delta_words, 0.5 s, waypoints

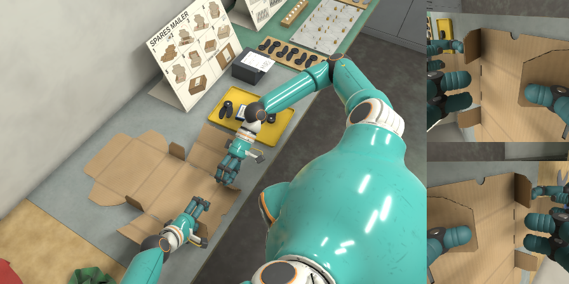R 25 1002 611, -42 59 -69, -31 -81 -50, 48, tips 0 -34 131, 12 32 130, -12 32 130. L -42 1002 508, 42 59 69, -31 81 -51, 49, tips 0 34 131, 12 -32 130, -12 -32 131. Base. Camera 1881, 0 79 61, 100 1 0

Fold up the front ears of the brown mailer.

R left 8 down 27 near 12 tipnear 2 tipleft 1 open 1t500500500i500500500m500500500 L right 8 down 26 away 13 tipaway 3 tipright 1 close 1t500499500i500500500m500500500 B500500500
